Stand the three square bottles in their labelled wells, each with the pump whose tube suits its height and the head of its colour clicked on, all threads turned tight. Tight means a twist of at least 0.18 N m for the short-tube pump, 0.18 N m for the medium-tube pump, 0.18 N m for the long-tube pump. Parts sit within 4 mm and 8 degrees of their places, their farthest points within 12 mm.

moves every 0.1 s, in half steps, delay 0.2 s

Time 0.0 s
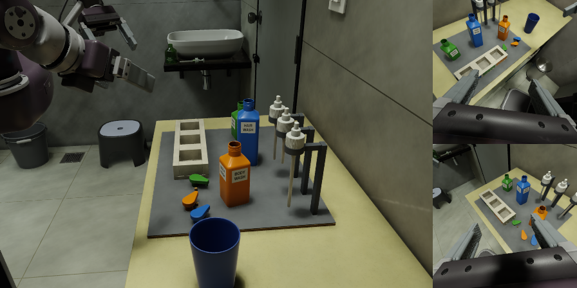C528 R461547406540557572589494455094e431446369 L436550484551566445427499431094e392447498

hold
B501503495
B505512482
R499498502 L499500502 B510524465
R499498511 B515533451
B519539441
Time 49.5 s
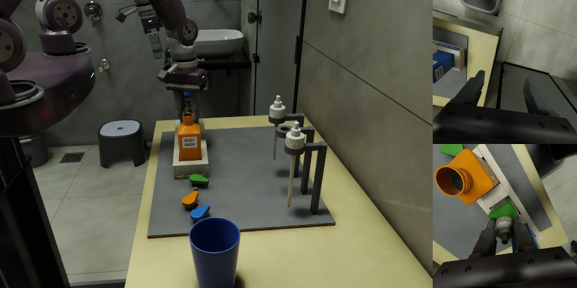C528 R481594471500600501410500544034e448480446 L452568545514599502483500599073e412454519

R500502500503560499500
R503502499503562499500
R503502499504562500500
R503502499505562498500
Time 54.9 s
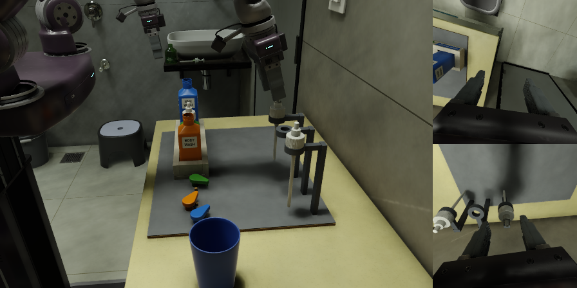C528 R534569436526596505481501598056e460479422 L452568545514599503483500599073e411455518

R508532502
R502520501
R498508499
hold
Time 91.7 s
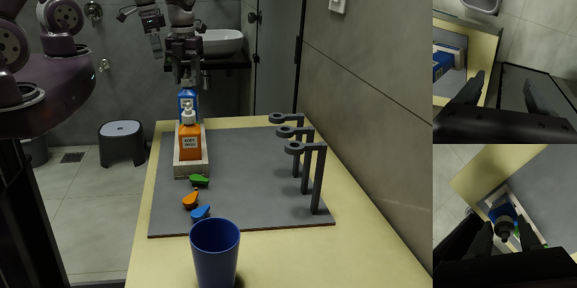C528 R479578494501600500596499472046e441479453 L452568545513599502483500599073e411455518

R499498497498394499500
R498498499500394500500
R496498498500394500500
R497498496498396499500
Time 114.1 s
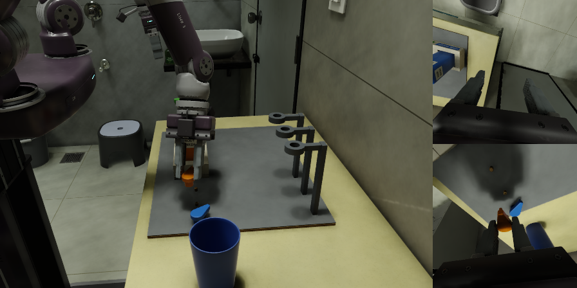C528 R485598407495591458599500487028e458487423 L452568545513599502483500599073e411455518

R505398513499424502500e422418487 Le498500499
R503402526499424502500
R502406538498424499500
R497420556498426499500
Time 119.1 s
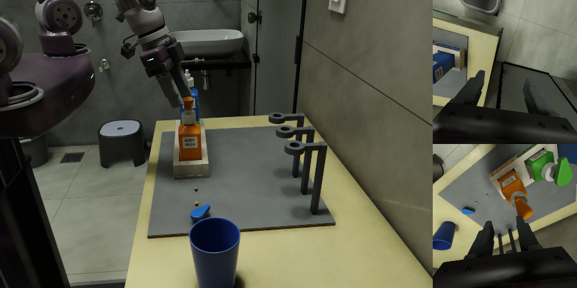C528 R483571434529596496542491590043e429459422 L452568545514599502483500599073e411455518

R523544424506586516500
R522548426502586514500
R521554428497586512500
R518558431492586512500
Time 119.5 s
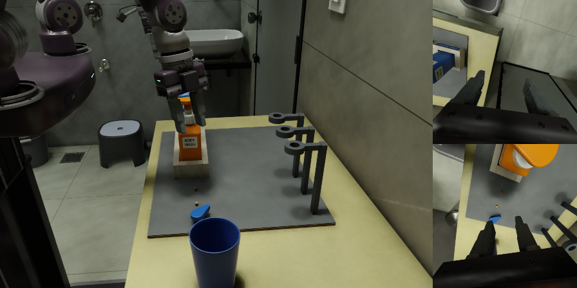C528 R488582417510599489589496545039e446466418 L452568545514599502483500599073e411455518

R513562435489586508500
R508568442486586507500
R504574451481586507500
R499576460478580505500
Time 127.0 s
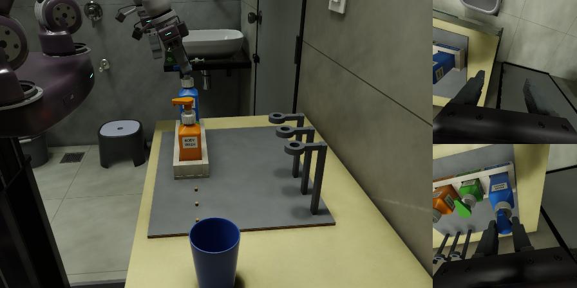C528 R480567495535594503492500600028e429468450 L451568545514599502483500599073e411456518

hold
R497500496
hold
R497496496
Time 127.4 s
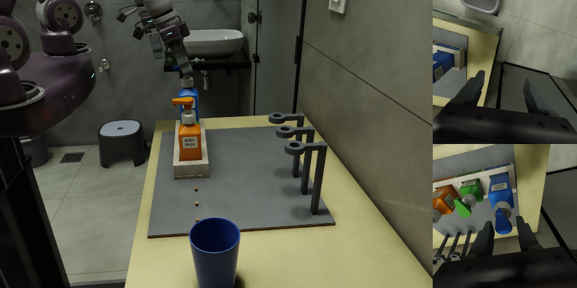C528 R481568495534594502492501600043e430468450 L452568545513599502483500599073e411455518

R488476497
R478456496500502500526
R461442494
R445438494500500500540
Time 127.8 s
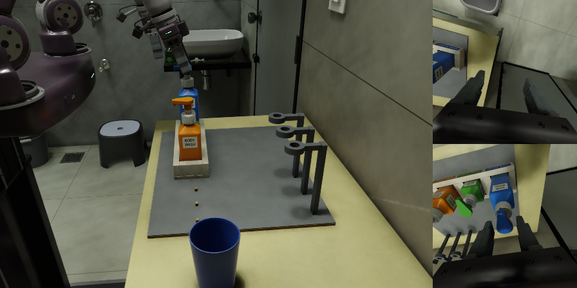C528 R479564494534594502493500600043e427465448 L452568545513599502483500599073e411455518

R435442493500500500525
R430450493499500502500
R443464495
R461476494
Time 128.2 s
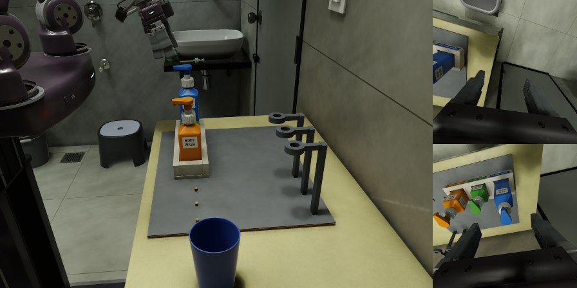C528 R469553494535594502493500600094e420460443 L452568545513599502483500599073e411455518

R480488495
R493498497
hold
hold
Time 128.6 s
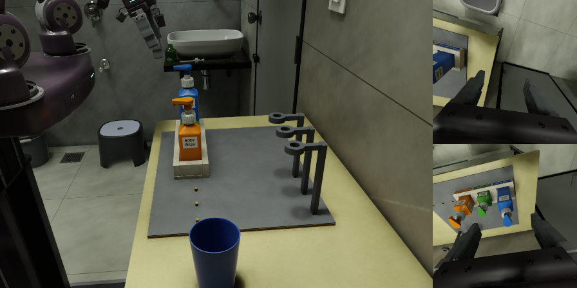C528 R460547493534594502493501600094e414456439 L452568545514599502483500599073e411455518

R499498497
hold
hold
R498498495
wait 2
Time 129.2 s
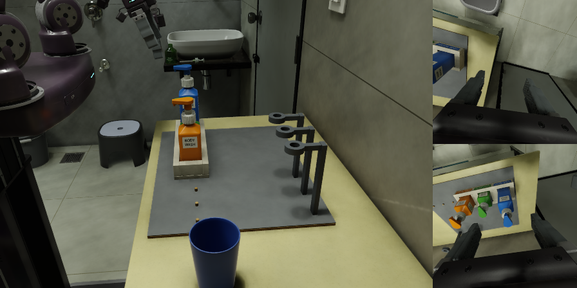C528 R460547493534594502493501600094e414457439 L452568545514599502483500599073e411455518

hold
hold
hold
hold
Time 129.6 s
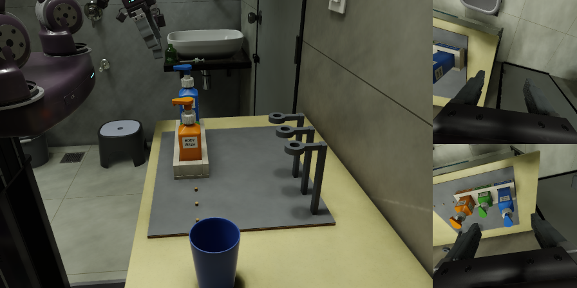C528 R460547492534594502493501600094e414456439 L452568545514599502483500599073e411455518

hold
hold
hold
hold
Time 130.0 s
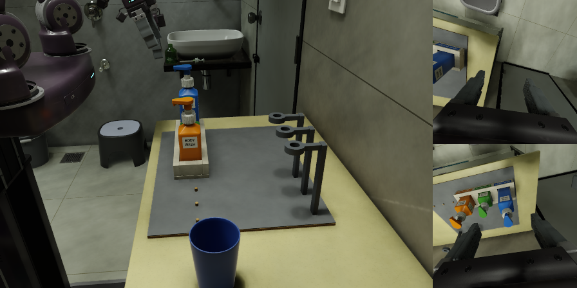C528 R460547492534594502493501600094e414456439 L452568545514599502483500599073e411455518

done
